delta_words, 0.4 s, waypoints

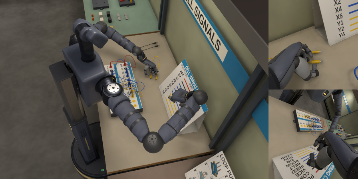R 255 1095 750, 14 96 23, -82 -1 57, 13, tips 18 27 107, 18 67 107, 7 43 74, -10 40 66, -22 39 60. L 141 1369 1198, 3 89 -45, -100 0 -8, 13, tips 17 -27 106, 17 -66 108, 7 -44 74, -10 -40 66, -21 -39 60. Base. Camera 1385, 1 79 61, 100 -1 0

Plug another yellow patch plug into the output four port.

R right 0t500500500i500501500m500500500r500500500l500500500 L down 21 near 2 tipaway 1 open 1t500500500i500499500m500500500r500499500l500500500 B500500500
